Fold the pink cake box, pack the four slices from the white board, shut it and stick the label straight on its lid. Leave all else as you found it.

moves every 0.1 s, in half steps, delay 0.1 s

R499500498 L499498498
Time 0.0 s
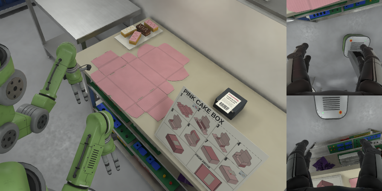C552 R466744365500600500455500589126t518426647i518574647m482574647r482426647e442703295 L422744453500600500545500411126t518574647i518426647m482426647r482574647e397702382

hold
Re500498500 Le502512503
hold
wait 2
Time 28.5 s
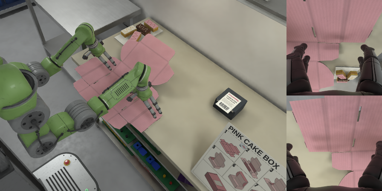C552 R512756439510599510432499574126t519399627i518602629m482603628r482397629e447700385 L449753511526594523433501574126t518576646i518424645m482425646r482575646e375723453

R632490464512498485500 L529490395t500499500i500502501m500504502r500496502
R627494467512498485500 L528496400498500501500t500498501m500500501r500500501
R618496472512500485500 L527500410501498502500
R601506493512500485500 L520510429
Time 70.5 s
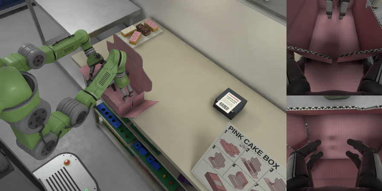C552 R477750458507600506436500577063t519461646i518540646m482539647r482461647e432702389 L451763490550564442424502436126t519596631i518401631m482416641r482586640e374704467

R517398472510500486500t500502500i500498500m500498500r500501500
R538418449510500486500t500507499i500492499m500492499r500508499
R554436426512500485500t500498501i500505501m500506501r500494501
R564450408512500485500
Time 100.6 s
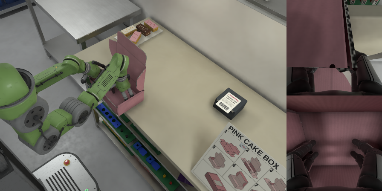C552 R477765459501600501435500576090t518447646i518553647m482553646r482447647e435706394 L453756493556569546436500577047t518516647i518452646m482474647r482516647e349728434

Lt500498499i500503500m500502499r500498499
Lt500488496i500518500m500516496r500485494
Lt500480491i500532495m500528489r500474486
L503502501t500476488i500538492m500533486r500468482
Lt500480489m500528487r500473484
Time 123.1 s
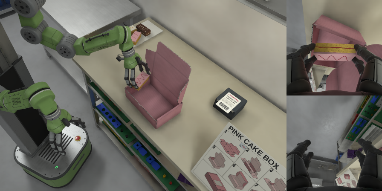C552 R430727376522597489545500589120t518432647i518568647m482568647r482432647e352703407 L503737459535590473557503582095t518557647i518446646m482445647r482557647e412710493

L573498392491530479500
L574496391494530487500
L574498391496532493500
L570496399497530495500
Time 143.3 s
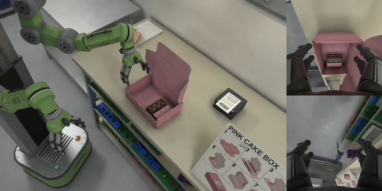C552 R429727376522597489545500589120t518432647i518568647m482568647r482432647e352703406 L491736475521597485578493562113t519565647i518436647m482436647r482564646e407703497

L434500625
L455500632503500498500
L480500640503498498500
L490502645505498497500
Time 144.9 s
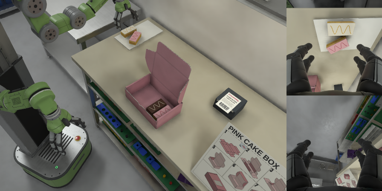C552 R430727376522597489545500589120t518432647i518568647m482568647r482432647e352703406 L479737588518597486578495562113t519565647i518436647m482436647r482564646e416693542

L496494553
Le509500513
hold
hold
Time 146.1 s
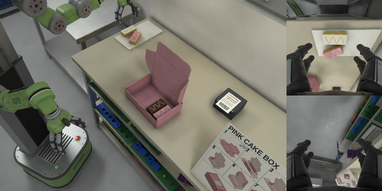C552 R430727376522597489545500589120t518432647i518568647m482568647r482432647e352703406 L479737595513598484578500562113t519565647i518436647m482436647r482564646e420688548

L496542498500498500500t500501500i500498500m500498500r500502500
L496584498t500503500i500496500m500496500r500504500
L497600495500498500500
L498582497
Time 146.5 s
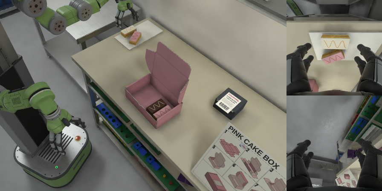C552 R430727376522597489545500589120t518432647i518568647m482568647r482432647e352703406 L479750594513598483577500563119t519568647i518432647m482432646r482568646e419695548

L498568497
L498556497
L498532497
hold
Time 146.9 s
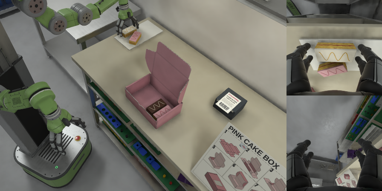C552 R430727376522597489545500589120t518432647i518568647m482568647r482432647e352703406 L480762594513598484577500564120t519568647i518432647m482432646r482568646e419700547

hold
L497498499500498500500
hold
hold
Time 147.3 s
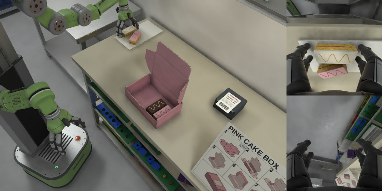C552 R430727376522597489545500589120t518432647i518568647m482568647r482432647e352703406 L480762594513598484577500564120t519568647i518432647m482432646r482568646e419700547

hold
hold
L498496497
L497494495
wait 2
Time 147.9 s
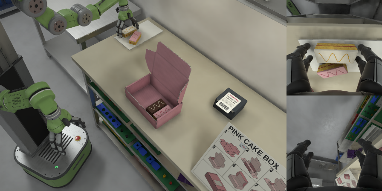C552 R430727376522597489545500589120t518432647i518568647m482568647r482432647e352703406 L480761593513598484577500564120t519568647i518432647m482432646r482568646e419701547

hold
Lt500494500i500505500m500505500r500494500
hold
Lm500505500r500494500
Lt500498500i500504500m500505500r500494500
Li500504500m500505500r500494500
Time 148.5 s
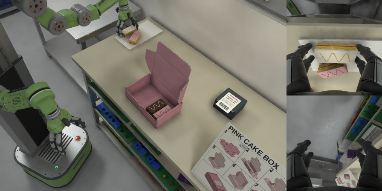C552 R430727376522597489545500589120t518432647i518568647m482568647r482432647e352703406 L480761593513598484577500564110t519562647i518437647m482437647r482562646e419701547

Lt500499500i500504500m500505500r500494500
Lt500497500i500504500m500505500r500494500
Lt500497500i500504500m500505500r500494500
Lt500496500i500504500m500501500r500499500
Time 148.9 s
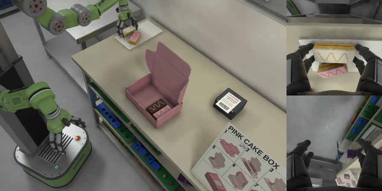C552 R430727376522597489545500589120t518432647i518568647m482568647r482432647e352703406 L480761593513598484577500564102t519560647i518441647m482442646r482556646e419701547

Lt500496500i500504500
Lt500496500i500500499
Lt499500500i500501500m500503501r500496501
Lt500497500i500508501m500509501r500490501
Lt500493501i500515501m500515501r500485501
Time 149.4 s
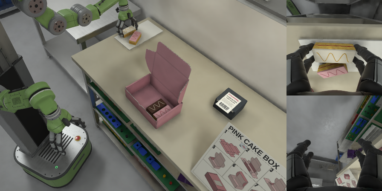C552 R430727376522597489545500589120t518432647i518568647m482568647r482432647e352703406 L480761593513598484577500564097t518557647i518444647m482443647r482555646e419701547

Lt500492501m500515501
Li500513501r500485501
hold
L497488499
L497468499
L497440499
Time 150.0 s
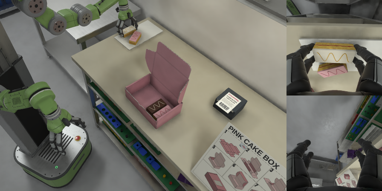C552 R430727376522597489545500589120t518432647i518568647m482568647r482432647e352703406 L480759593513598484577500564096t518556647i518445647m482444647r482555647e419700547

L498414497
L497406481504500495500
L495418453508502487500
L492442419511502481500
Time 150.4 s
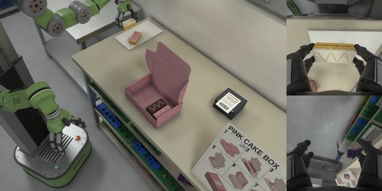C552 R430727376522597489545500589120t518432647i518568647m482568647r482432647e352703406 L480742590518598488577494564096t518556647i518445647m482444647r482555647e416696542

L492460390513502477500
L490476372510502482500
L492488368
L494496370494502499500
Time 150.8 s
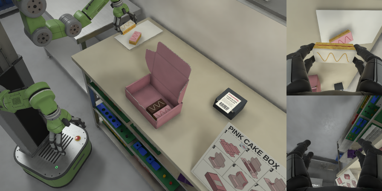C552 R429727376522597489545500589120t518432647i518568647m482568647r482432647e352703406 L479736566530595495575480563096t518556647i518445647m482444647r482555647e404705524

L495500372489502502500
L496500371491502504500
L495500369491502504500
L497498368492502505500
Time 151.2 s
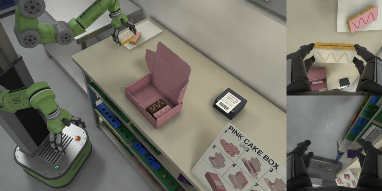C552 R430727376522597489545500589120t518432647i518568647m482568647r482432647e352703406 L478737540528595490576484563096t518556647i518445647m482444647r482555647e397706512

L501498367492502505500
L507498369492502505500
L512500370492502505500
L515500370493502507500
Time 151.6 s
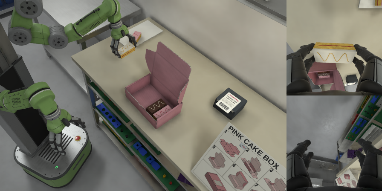C552 R429727376522597489545500589120t518432647i518568647m482568647r482432647e352703406 L480736513524596486577490563096t518556647i518445647m482444647r482555647e395705506

L516498372494502506500
L516498372494502506500
L515500370
L526498375497502502500
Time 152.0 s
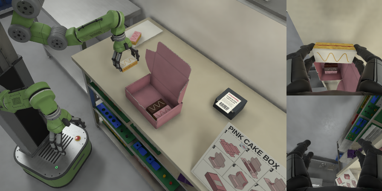C552 R430727376522597489545500589120t518432647i518568647m482568647r482432647e352703406 L484736487520597484578494562096t518556647i518445647m482444647r482555647e399703501

L546498384497502502500
L566498392498500504500
L577500394498500504500
L580498397499500506500
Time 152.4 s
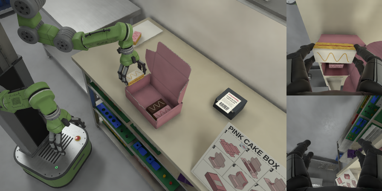C552 R430727376522597489545500589120t518432647i518568647m482568647r482432647e352703406 L496737464517597483578498562096t518556647i518445647m482444647r482555647e414698493

L580496397502502506500
L561494419502502503500
L529494457500500500500
L505496489
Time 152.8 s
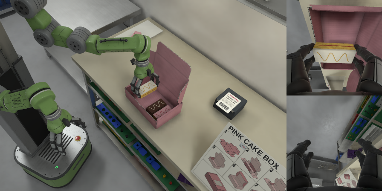C552 R430727376522597489545500589120t518432647i518568647m482568647r482432647e352703407 L509737449512598484579500562096t518556647i518445647m482444647r482555647e429691484

hold
hold
L516524513
L531552522
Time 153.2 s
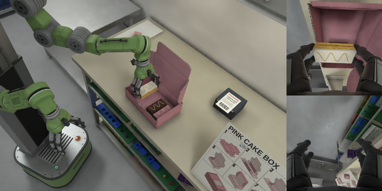C552 R429727376522597489545500589120t518432647i518568647m482568647r482432647e352703407 L509738449513598483579500562096t518556647i518445647m482444647r482555647e429691484

L528572520
L511576509
L499574503
L494568502
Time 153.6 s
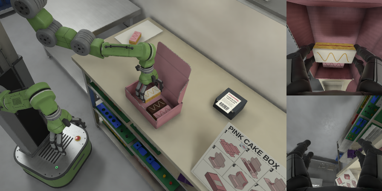C552 R430727376522597489545500589120t518432647i518568647m482568647r482432647e352703407 L513753452512598483579501562096t518556647i518445647m482444647r482555647e431697485

L496552501
L496540501
L500520500
hold
